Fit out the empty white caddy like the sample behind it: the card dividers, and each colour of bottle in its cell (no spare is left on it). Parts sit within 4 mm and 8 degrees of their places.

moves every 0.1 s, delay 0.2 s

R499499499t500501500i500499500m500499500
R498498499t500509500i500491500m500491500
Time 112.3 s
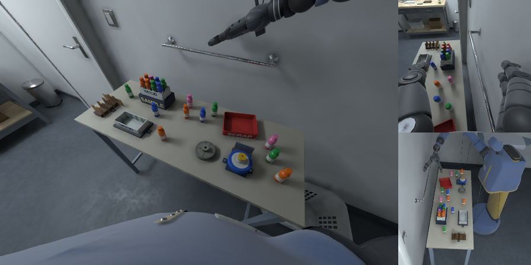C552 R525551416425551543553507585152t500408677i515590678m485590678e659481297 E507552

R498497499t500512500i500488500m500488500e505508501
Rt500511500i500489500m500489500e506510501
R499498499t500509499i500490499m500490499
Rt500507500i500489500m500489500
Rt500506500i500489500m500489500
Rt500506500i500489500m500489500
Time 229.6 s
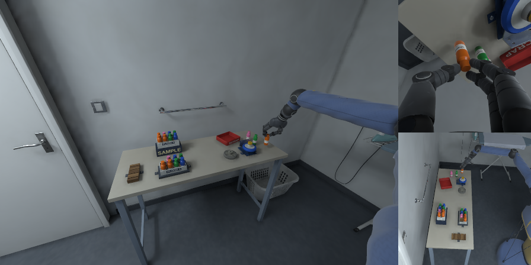C526 R633616484491588546403481517012t500481676i515518678m485513677e661539337 E481526

R467455488500495500500i500493498
R460458485499493500500e493483503
R454462484499492500500e492483504
R449466483499491501500e491485506
R446472481499491501500
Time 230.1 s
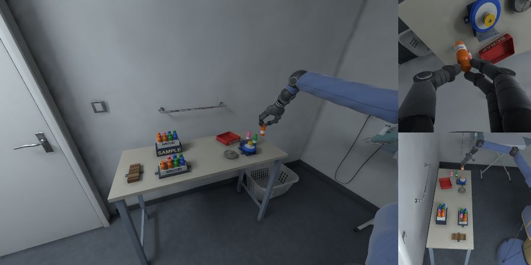C526 R616592479487588545402482507009t500483675i515519678m485510676e660532337 E481526

R445475481499491500500
R444478481499490501500
R443480480499490501500e489488508
R442483480500490501500e489488508
R441484479500490501500e487488510
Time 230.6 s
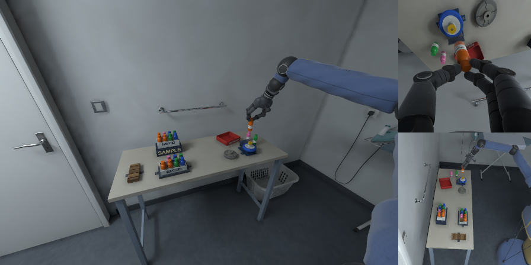C526 R587579469479589542402481491009t500483675i515519678m485510676e656525340 E481526

R442487479499490501500i500491497e486489511
R442488480499489501500e484490513
R442490480499489501500e483490513
R441490479499490501500e482491514
R441490479500490501500e481491514
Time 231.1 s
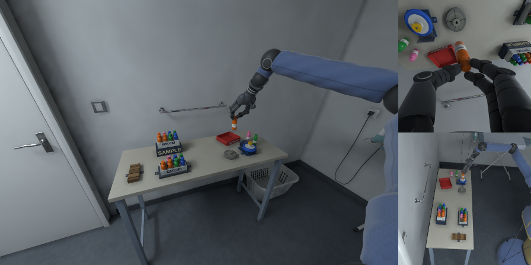C526 R555572459472589537406481473009t500482675i515519678m485510676e649517345 E481526

R441492479500490501500e479489514
R441493479499490501500
R441493480500489501500
R441495480500489501500e475492516
R441495480499490501500e473490516
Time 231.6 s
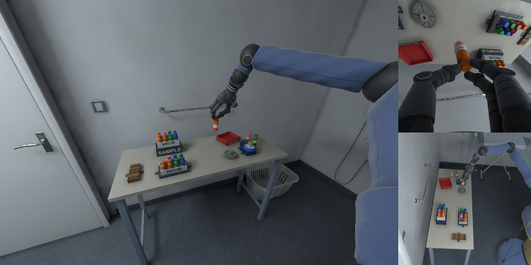C526 R523568448465589530412480456009t500482675i515519678m485510676e637510352 E481526

R442495479499490501500e471491516
R441496479500490501500e471493516
R441496480500490501500e469494517
R441497479500490501500e467494517
R442498479500490501500e465495516
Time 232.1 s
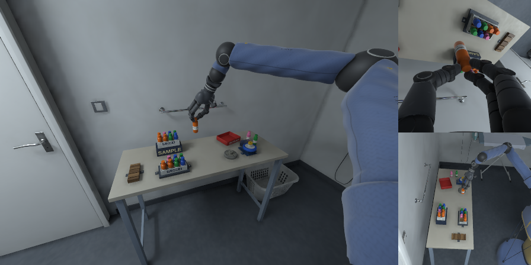C526 R491567437459589523422480440009t500482675i515519678m485510676e621503361 E481526

R442499479500490501500e464496515
R442503480500490501500e463499516
R445511481500490501500e465503516
R454527484500492501500
R465542487500494501500
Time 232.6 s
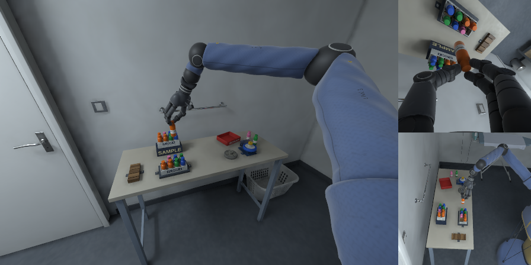C526 R459568426456588514435479427009t500482675i515519678m485510676e600499370 E481526

R477551491500496501500e488528517
R487553495500498501500e494528514
R493548496500499501500e498528512
R497542497e500526510
R498531498e501519507
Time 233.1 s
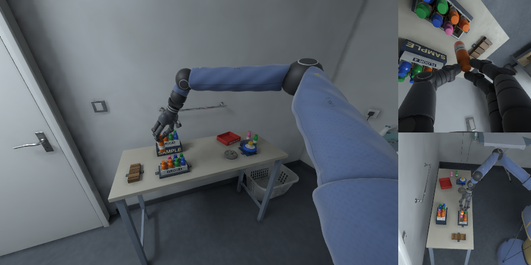C526 R445593421454588510442478422009t500482675i515519678m485510676e588508378 E481526

R499522498e501514505
R500510499
hold
hold
hold
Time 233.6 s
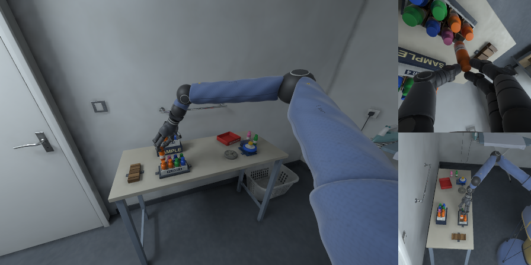C526 R444606421454588510442478422009t500482675i515519678m485510676e588516381 E481526

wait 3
R500499498
hold
Rt500504499i500491496m500499500
R499499499
hold
R499502499499499500500
R499508499498499500500
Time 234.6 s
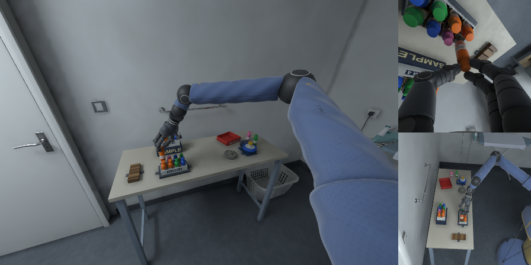C526 R444607421454588510442478422009t500482676i515518677m485509676e588516381 E481526

R499515500498500500500
R499517500
R499519499
R500520498500500500500
R500521498e498510503
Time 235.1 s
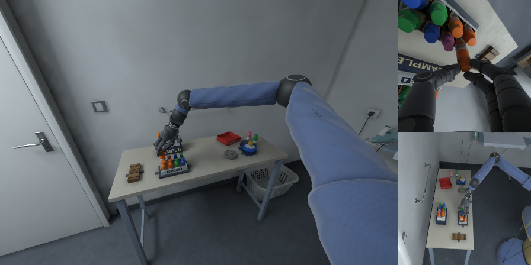C526 R444614421454588507442476422009t500481676i515518677m485509676e587520383 E481526

R500520499e498510503
R499514499t500503499i500496499
R499508499t500501500i500499500
Rt500498500i500502500m500502500
R500500498t500497500i500503500m500503500
